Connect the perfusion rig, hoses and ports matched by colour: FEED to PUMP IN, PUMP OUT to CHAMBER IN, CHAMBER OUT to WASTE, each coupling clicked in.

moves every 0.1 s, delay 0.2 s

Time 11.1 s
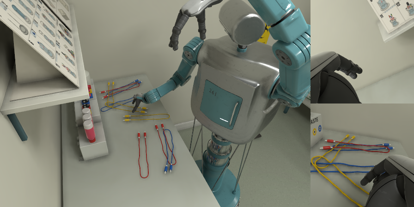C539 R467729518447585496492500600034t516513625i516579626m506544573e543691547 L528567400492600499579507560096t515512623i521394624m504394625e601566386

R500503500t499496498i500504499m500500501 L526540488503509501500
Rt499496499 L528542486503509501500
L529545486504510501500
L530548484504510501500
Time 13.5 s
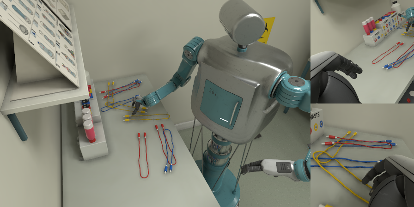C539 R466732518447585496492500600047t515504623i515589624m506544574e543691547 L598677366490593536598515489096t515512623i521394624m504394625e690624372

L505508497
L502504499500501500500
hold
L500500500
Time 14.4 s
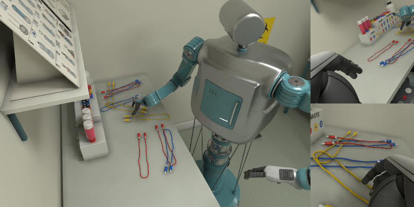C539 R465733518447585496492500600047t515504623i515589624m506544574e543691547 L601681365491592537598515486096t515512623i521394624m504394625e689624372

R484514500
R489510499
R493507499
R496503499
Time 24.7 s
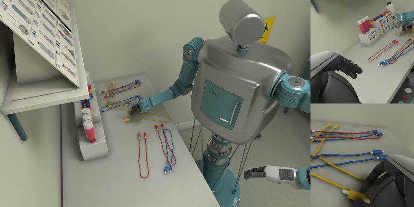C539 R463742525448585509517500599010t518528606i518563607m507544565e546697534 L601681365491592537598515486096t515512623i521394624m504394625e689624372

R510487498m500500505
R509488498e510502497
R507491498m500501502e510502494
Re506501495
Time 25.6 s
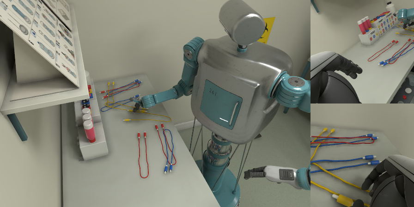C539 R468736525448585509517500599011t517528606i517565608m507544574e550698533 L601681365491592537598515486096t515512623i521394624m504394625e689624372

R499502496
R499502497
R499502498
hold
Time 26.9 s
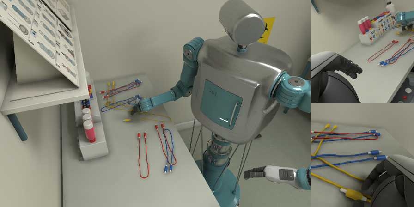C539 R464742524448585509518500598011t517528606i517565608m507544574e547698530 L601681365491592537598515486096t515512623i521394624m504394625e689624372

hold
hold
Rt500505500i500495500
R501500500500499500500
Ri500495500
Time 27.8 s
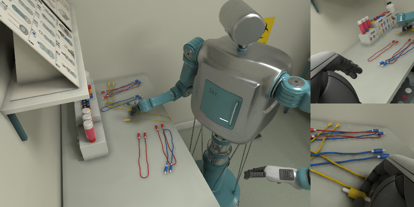C539 R463743524448585509516500599003t517533606i518558608m507544574e547698530 L601681365491592537598515486096t515512623i521394624m504394625e689624372

Rt501503498i501496497m500500499
R500495500t501507496i502492495m500500497
R500488500t501510494i502489493
R500483500m500500497
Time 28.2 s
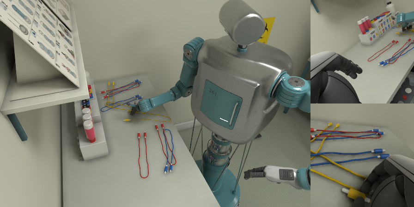C539 R463742524448585508516500599002t518533606i519557608m507544573e547698530 L601681365491592537598515486096t515512623i521394624m504394625e689624372

R500482500t501508496i502491496m500500497e497499505
R500487500t500505498i501494497m500500497
Rm500500497
Rm500500497
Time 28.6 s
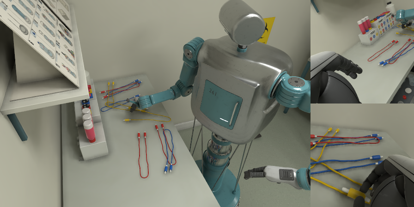C539 R463736524448585508516500599002t518534606i519557608m507544569e546698532 L601681365491592537598515486096t515512623i521394624m504394625e689624372

Rm500500497
hold
R500505500m500500497
R500515500
R500519500
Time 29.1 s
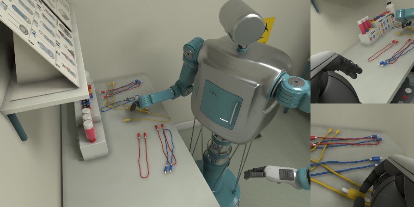C539 R463736524448585509516500599002t518533607i518557608m507544565e546698532 L601681365491592537598515486096t515512623i521394624m504394625e689624372

R500517500
R500511500
hold
hold
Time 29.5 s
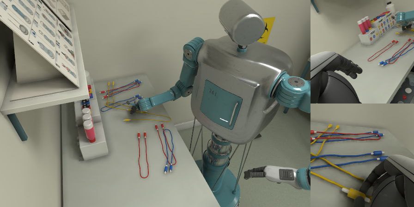C539 R463742524448585509516500599002t518533607i518557608m507544563e547698530 L601681365491592537598515486096t515512623i521394624m504394625e689624372

hold
R500501500t500503499i501497499m500501500
Rt499500500i500499500m500500501
Rt500499500i500501500m500499500
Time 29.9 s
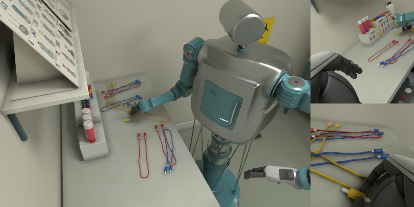C539 R463743524448585509516500599002t518533607i518557608m507544563e547698530 L601681365491592537598515486096t515512623i521394624m504394625e689624372

Rt500498500i499502500m500499500
Rt500497500i499503500
R501499500t500496500i500504500
R503496499t500495500i499509500m500500504
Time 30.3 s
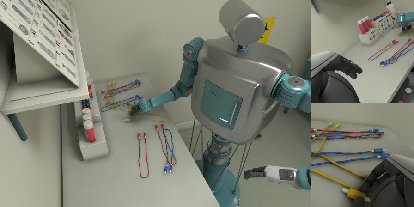C539 R463743524448585509516500599004t518532607i518558608m507543563e547699530 L601681365491592537598515486096t515512623i521394624m504394625e689624372

R505493499t500498500m500500506
R508490499i500503499m500499507
R509487498m499500506
R509488499i500499500m499501505
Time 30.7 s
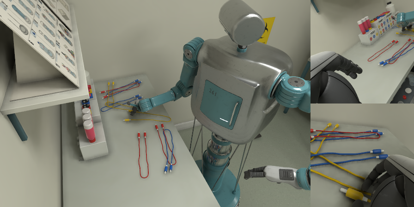C539 R464742524448585509516500599012t518528606i517566608m507543567e548699530 L601681365491592537598515486096t515512623i521394624m504394625e689624372

R507491499e503499505
R504495500
hold
hold
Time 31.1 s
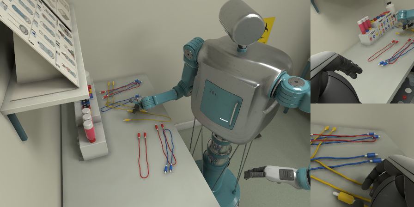C539 R468737523448585508516500599012t518528606i518566608m506544573e550698532 L601681365491592537598515486096t515512623i521394624m504394625e689624372

R499500499
R498500498
R498500497500501500500
R499500497
hold
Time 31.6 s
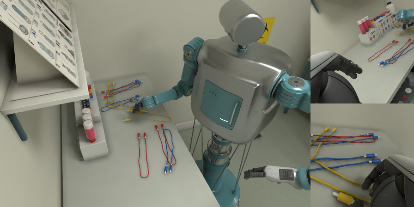C539 R467736523448585509516500599012t518528607i517566608m506544574e549698532 L601681365491592537598515486096t515512623i521394624m504394625e689624372

hold
hold
R493500496
R487500493500499500500
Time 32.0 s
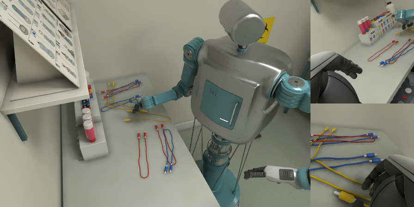C539 R467736522448585509517500599012t518528607i517566608m506544574e549699531 L601681365491592537598515486096t515512623i521394624m504394625e689624372

R485503492
R488507493500499500500
R494507496
R498505499
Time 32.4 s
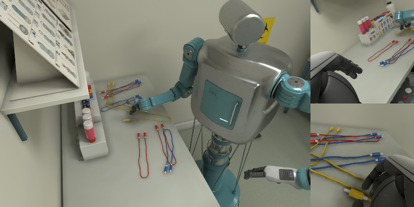C539 R462738519448585509516500599012t518528607i517566608m506544574e545699528 L601681365491592537598515486096t515512623i521394624m504394625e689624372

R500504503
R501503506
R502504507
R502505507
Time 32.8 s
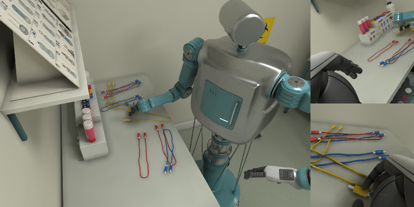C539 R462740520448585508516500599012t518528607i517566608m506544574e544699527 L601681365491592537598515486096t515512623i521394624m504394625e689624372

R501507506
R501507504
R501506503
R500505502
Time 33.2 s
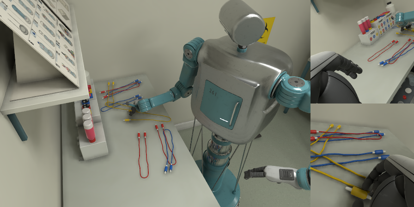C539 R462741523448585509516500599012t518528607i518566607m506544574e546699529 L601681365491592537598515486096t515512623i521394624m504394625e689624372

hold
R500500500
hold
hold
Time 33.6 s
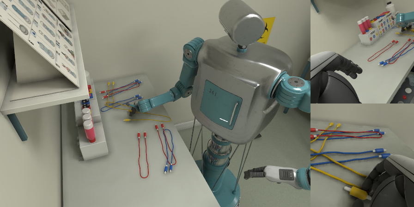C539 R462743523448585508516500599012t518528607i518566608m506544574e546699529 L601681365491592537598515486096t515512623i521394624m504394625e689624372

Rt500505500i501495500
hold
Ri500495500
Ri500495500
Rt500501500i500495500
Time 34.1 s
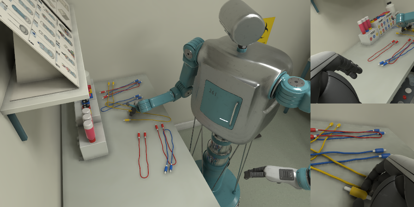C539 R462743523448585508516500599006t518532607i518562608m506544574e546699529 L601681365491592537598515486096t515512623i521394624m504394625e689624372

Rt500502500i501494500
Rt500503500i501494500
Rt500501499i500497498
R500495500t501505496i501494495m500500498
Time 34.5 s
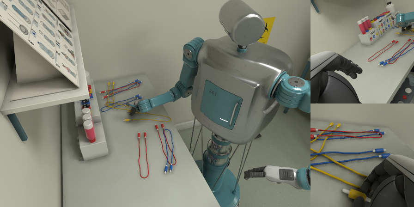C539 R462743523448585508516500599002t518533607i518557609m506544574e546699529 L601681365491592537598515486096t515512623i521394624m504394625e689624372

R500489500t501510494i502490493m500500497e499498505
R500483500t501511493i502490493
R500482500t501513493i502488493m500500497
R500487500m500500497
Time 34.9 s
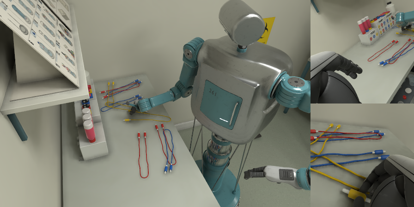C539 R462741523448585508516500599002t518533607i518557608m506544572e546698530 L601681365491592537598515486096t515512623i521394624m504394625e689624372

Rm500500497
Rm500500497
hold
Rm500500497
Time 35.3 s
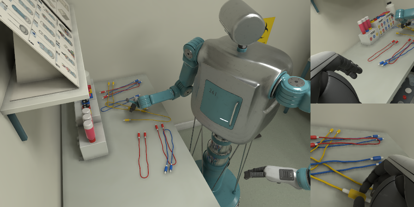C539 R462735523448585508516500599002t518533607i518557609m506544568e546698531 L601681365491592537598515486096t515512623i521394624m504394625e689624372

R501504503
R502512509m500500497
R502516510
R501515505
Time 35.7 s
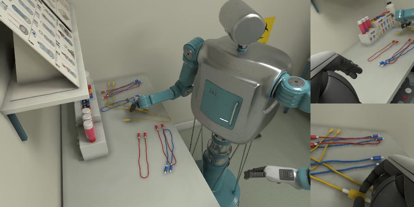C539 R462737524448585508516500599002t518533607i518557609m506544565e546698531 L601681365491592537598515486096t515512623i521394624m504394625e689624372

R500510501
hold
hold
hold
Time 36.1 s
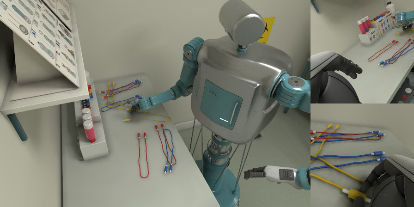C539 R463742526448585508516500599002t518533607i518557609m506544563e547698532 L601681365491592537598515486096t515512623i521394624m504394625e689624372

R500501500t500506497i501494497
Rt499500500i500499500
Rt500499500i500501500
Rt500498500i500502500
Rt501497500i500503500
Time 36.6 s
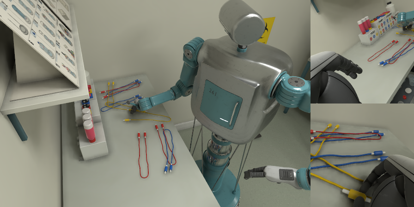C539 R463742526448585508516500599003t517533607i518557609m506544563e547698531 L601681365491592537598515486096t515512623i521394624m504394625e689624372

R501499500t500494501i499508499m500499504
R503496499t500496500m500500506
R505493499t499498499m500500508
R508489499i500501500m500500506e505499506
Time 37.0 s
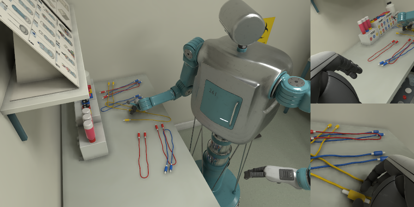C539 R463741526448585508516500599011t518528607i518564608m506543567e548698532 L601681365491592537598515486096t515512623i521394624m504394625e689624372

R510487499t500501500m500500505
R509488498
R507491499
hold
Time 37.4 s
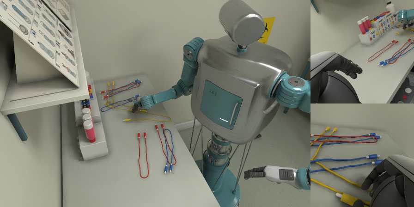C539 R467737525448585508516500599011t517528607i518566608m506543573e550698533 L601681365491592537598515486096t515512623i521394624m504394625e689624372

hold
R500500500
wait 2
R499502499
R499504498
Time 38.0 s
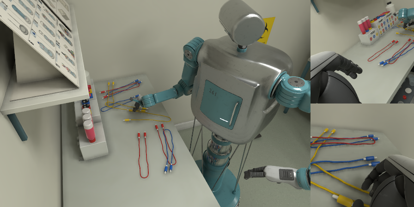C539 R468735525448585508516500599011t517528607i518566608m506543574e551698534 L601681365491592537598515486096t515512623i521394624m504394625e689624372

R499504497
R499504497
hold
hold
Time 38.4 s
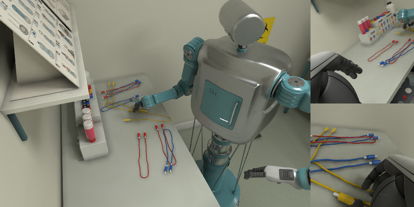C539 R467737525448585508516500599011t517528607i518566608m506543574e550698533 L601681365491592537598515486096t515512623i521394624m504394625e689624372

hold
R494500497
R488500493500501500500
R486503492
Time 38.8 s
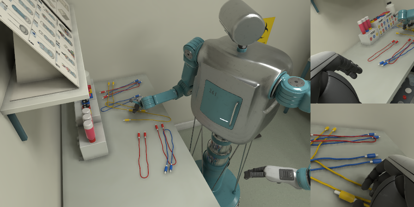C539 R467737524448585508516500599011t517528607i518566608m506543574e549698532 L601681365491592537598515486096t515512623i521394624m504394625e689624372

R488507493
R493507496
R498505499
R501504503
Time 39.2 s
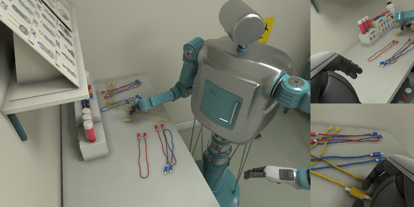C539 R462739521448585509517500599011t517528607i518566608m506543574e545699528 L601681365491592537598515486096t515512623i521394624m504394625e689624372

R501504506
R501504507
R501505507
R501507506e501498506
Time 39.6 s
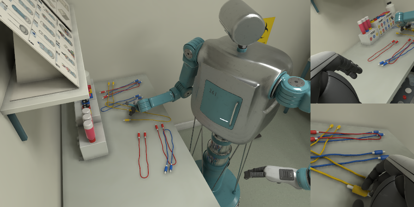C539 R462741523448585509517500599011t517528607i518565608m506543574e546699529 L601681365491592537598515486096t515512623i521394624m504394625e689624372

R501509504
R501509503
R502508502i498503504
Ri498504505
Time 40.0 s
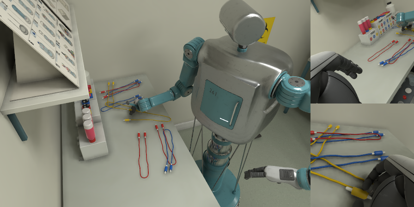C539 R462742525447584509517500599010t517528607i519563605m506543574e546698531 L601681365491592537598515486096t515512623i521394624m504394625e689624372

R501507499i498505506
Ri499502502
Ri499502501
hold
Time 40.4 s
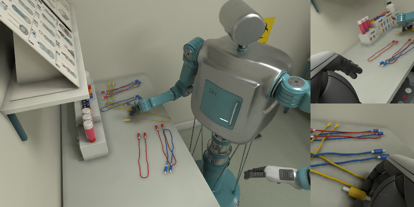C539 R463743525448585509517500599011t518529607i517565608m506543574e546698531 L601681365491592537598515486096t515512623i521394624m504394625e689624372

Rt500501500i500500501
Rt500505500i500495501
R498502499500499500500i500495500
Ri501495500
Rt500502500i501495500
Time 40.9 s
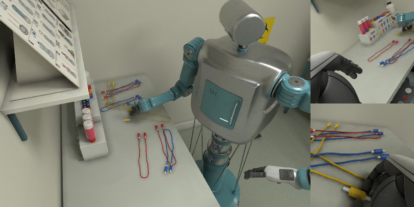C539 R463743525448585509517500599009t518530607i518564608m506543574e546698531 L601681365491592537598515486096t515512623i521394624m504394625e689624372

hold
Rt500498499i500499500
Rt501504497i501495498m500500499
Rt501509495i501491495m500500497
